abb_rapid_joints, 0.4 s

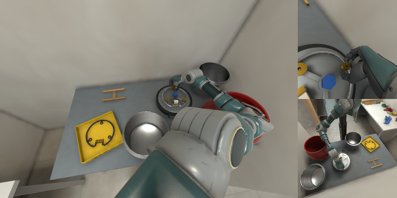R joints -41 45 40 96 59 -48 -4, 313 -577 103, -1 -1 -100, 95 -32 0, 33, tips 14 23 124, 24 71 125, 6 71 125, -10 40 64, -22 39 57. Torso joints 775. Base. Head -48 56. Camera 97 -59 734, 37 -41 -83, -74 -67 0
MoveAbsJ [-40.6,45.5,40.0,95.9,58.6,-47.8,-4.1], vmax, fine, tool0;
g_MoveTo 33.4;
Set_thumb [14.5,22.7,124.0];
Set_index [24.0,71.0,125.3];
Set_middle [6.1,71.2,125.0];
Set_ring [-10.0,40.0,63.7];
Set_little [-21.6,39.2,57.4];
Set_torso [774.7];
Set_base [0.0,0.0,0.0];
Set_head [-48.0,55.9];

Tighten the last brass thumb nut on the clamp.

MoveAbsJ [-36.1,55.0,36.6,77.8,96.8,-60.2,-65.0], vmax, fine, tool0;
g_MoveTo 33.5;
Set_thumb [14.6,22.7,124.0];
Set_index [24.0,70.9,125.3];
Set_middle [6.0,71.6,124.9];
Set_ring [-10.0,40.0,66.0];
Set_little [-21.6,39.2,59.6];
